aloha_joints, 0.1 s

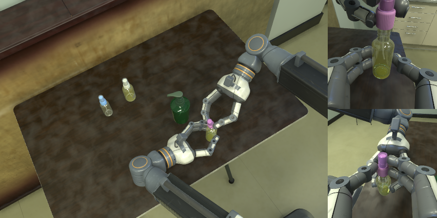R joints -6 82 203 62 -99 -13, 586 101 162, -32 84 -44, 94 34 -3, 13, tips 0 -15 145, 12 14 146, -12 16 146. L joints 19 68 173 73 -100 -25, 584 106 88, 5 -98 -20, -100 -5 1, 27, tips 0 22 145, 12 -22 146, -12 -22 146. Torso joints 601. Camera 268 363 983, 46 -17 -87, -50 -86 -9
[0.324, 1.185, 0.173, 1.278, -1.741, -0.435, 0.21, 0.000, 0.022, 0.145, 0.012, -0.022, 0.146, -0.012, -0.022, 0.146, -0.107, 1.425, 0.203, 1.075, -1.732, -0.219, 0.10, 0.000, -0.015, 0.145, 0.012, 0.014, 0.146, -0.012, 0.016, 0.146, 0.601]

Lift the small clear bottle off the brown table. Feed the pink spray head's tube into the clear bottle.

[0.324, 1.185, 0.173, 1.278, -1.741, -0.435, 0.09, 0.000, 0.010, 0.141, 0.012, -0.012, 0.143, -0.012, -0.012, 0.143, -0.105, 1.420, 0.204, 1.082, -1.734, -0.221, 0.00, 0.000, -0.004, 0.140, 0.012, 0.007, 0.143, -0.012, 0.004, 0.142, 0.601]
